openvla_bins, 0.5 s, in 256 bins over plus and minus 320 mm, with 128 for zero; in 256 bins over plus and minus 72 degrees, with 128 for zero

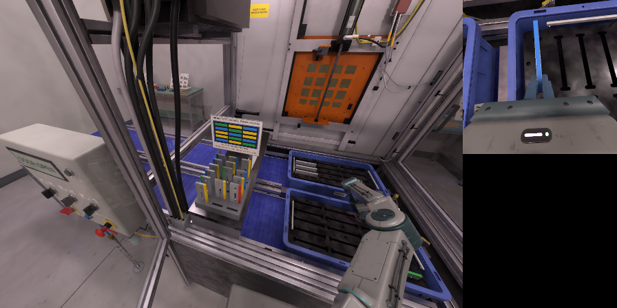R 738 329 844, 58 76 29, -33 55 -77, 9. Base. Head 16 35. Camera 1615, 0 -81 -58

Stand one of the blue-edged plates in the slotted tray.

129 135 133 131 124 133 0 128 128 128 128 128
